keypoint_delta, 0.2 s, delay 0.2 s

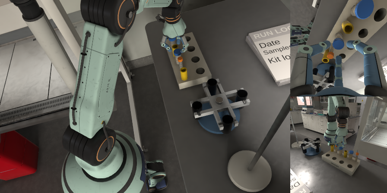R -17 726 730, 0 100 0, 98 0 22, 46, tips 0 -31 147, 27 15 147, -27 15 147. Base. Camera 874, -18 82 55, 98 22 0

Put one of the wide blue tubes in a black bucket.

R500527499496500499505500501t500500500i501500500m500500500
